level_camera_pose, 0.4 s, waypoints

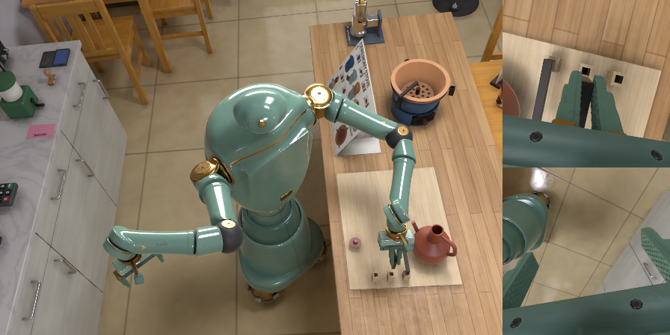R -492 1389 553, 0 100 0, -78 0 -62, 110. L 300 1677 662, 2 91 -41, -100 1 -3, 12. Base. Camera 1821, -10 84 54, 99 12 0
R377847388500600500422500438110 L575919415502591459400501497012 B500500500

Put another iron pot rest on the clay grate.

L582908448501595469410487459000
